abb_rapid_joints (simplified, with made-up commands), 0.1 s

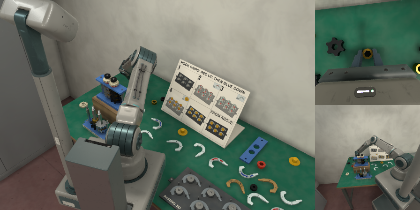R joints -4 69 31 74 -82 44 -80, 740 181 838, 46 -20 -87, -42 -91 -1, 29. Torso joints 589. Base. Camera -633 -353 1971, 72 23 -66, 30 -95 -1
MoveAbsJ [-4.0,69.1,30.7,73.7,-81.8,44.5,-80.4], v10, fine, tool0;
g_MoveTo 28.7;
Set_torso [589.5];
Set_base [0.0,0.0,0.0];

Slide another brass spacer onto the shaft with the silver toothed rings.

MoveAbsJ [-3.7,67.7,31.1,74.7,-81.1,44.9,-80.8], v60, fine, tool0;
g_MoveTo 0.0;
